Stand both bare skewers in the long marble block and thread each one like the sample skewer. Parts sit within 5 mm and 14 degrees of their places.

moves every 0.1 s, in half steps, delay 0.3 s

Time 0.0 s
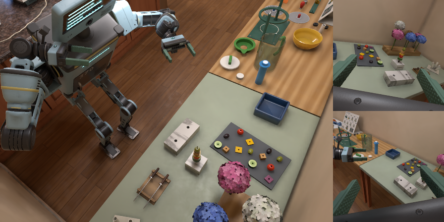C554 R420640420595529510520469407110e356676358 L507685462539507408409490461110e486710584

hold
R500496500 L500496500e502488503
R498488501e498488501 L500486500e503464508
R498476501e495476504 L498474501e504446512
R498464501e494466502 L498464501e503438510
R498454501e495458504 L500456500e503434508
R498446501499500498500e498452504 L501446502499500498500e504432505
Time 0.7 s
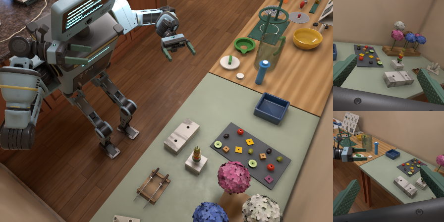C554 R420638421595529510520469407110e356675358 L507683462539507408409490461110e487706585

R500456500e498460504 L501454502e502446503
R500468500e497470502 L500468500e500460503
R500470500e495470504 L500468500e498464501
R500466500e495468504 L500466500e498462501
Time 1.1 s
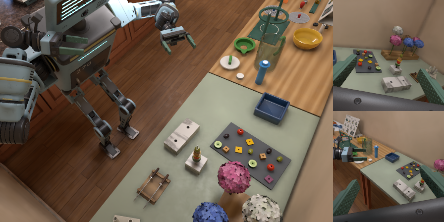C554 R420628421595528510519468407110e355665359 L507673462539506408408491461110e487692587

R500464500e495466504 L500464500e498460501
R498460501e494462505 L500460500e498456501
R498458501e491460504 L500456500e498454501
R500458500e491460504 L500456500e498452501
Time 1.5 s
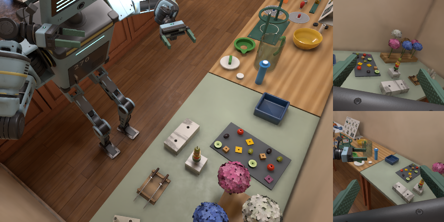C554 R420621421595528510519468407110e354658360 L507665462539506408408491461110e487683587

R500462500e491464504 L498460501e497454502
R498460501e491464504 L498462501e495456504
R498458501499500498500e489460505 L500458500e496454501
R500456500e488460507 L500456500e496454501
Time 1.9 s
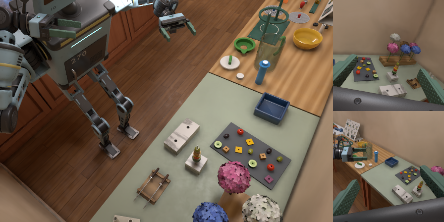C554 R419611421595528510519468407110e353650361 L507655462539506408408491461110e487673587

R500462500e486464508 L500460500e494454502
R500462500e484464509 L500462500e492452503
R502464499e480466510 L500466500e492454503
R502474496501500502500e478474511 L502476499e490460503
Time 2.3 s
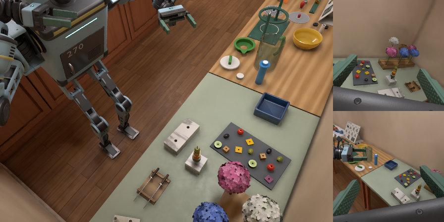C554 R419602421596527510519467407110e350641362 L507646462539506408408491461110e486663588

R504488495e480486510 L502490499501500502500e491470502
R505498496501500502500 L503502498e496484501
R505506496
hold
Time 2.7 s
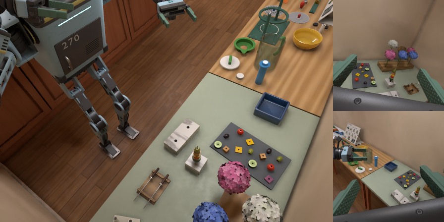C554 R419595421596528510519468407110e346634364 L507639462539506408408491461110e484654588

R498496501500500500500 L500494503
hold
hold
B502502498
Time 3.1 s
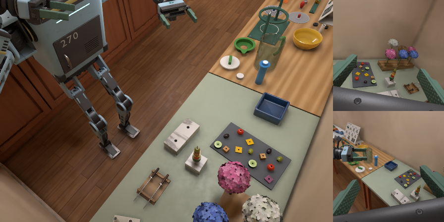C554 R420596420595529511520469407110e344634365 L507641462539507408408491461110e484652588

B506506493
B510510487
B515514482
B519519477
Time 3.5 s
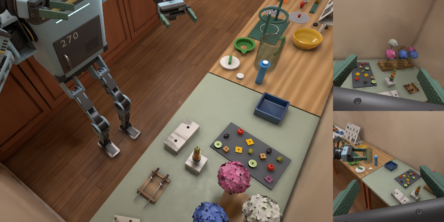C554 R420596420595529510519469407110e345634365 L507641461538507408408491461110e484652588

B523522472
B526525468
B529528464
L501500499 B532531461
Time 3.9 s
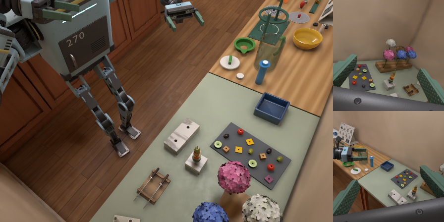C554 R425596418596529504514469406110e346634367 L515640453533506406406491467110e497652583

B535533458
B537534456
B538535455
B538535454
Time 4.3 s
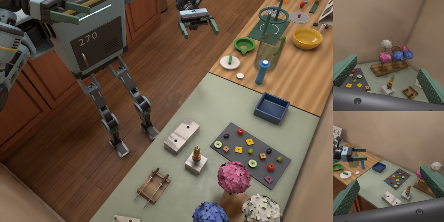C554 R434596413596529494503469405110e349634371 L527640438522506403403491478110e523652569

B538535454
B537535455
B536535456
B535533458
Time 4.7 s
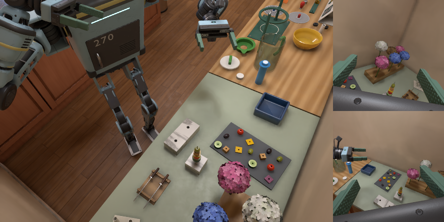C554 R444596405594529480490469406110e354634375 L539641417508506401401491491110e553652548

B533531460
B530528463
B527526467
B524523471
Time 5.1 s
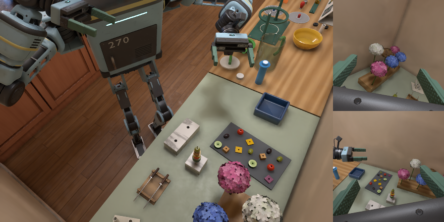C554 R452596396590529468477469408110e359634379 L548641396495506400401491505110e579652523

B520519476
B516515481
B511511486
B507507491
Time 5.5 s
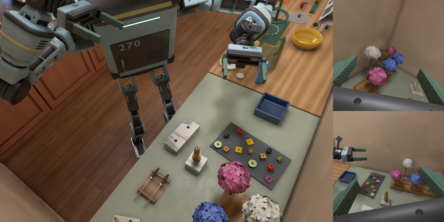C554 R457596389587529459468469410110e363634381 L553641379485506401401491514110e597652501

hold
hold
hold
hold
